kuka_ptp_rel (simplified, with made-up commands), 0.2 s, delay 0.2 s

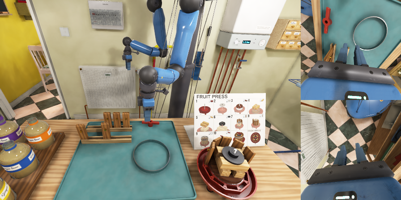R joints 14 -22 133 0 -111 -14, 285 -267 184, 0 0 -100, 0 100 0, 30. L joints 34 6 105 -1 -111 -49, 397 429 176, -1 0 -100, 27 96 0, 24. Torso joints 813. Base. Camera 625 925 617, -37 -76 -53, -91 41 5

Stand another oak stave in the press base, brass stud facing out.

L: PTP_REL {A1 -6.52, A2 1.20, A3 -2.28, A4 0.02, A5 0.96, A6 6.32}
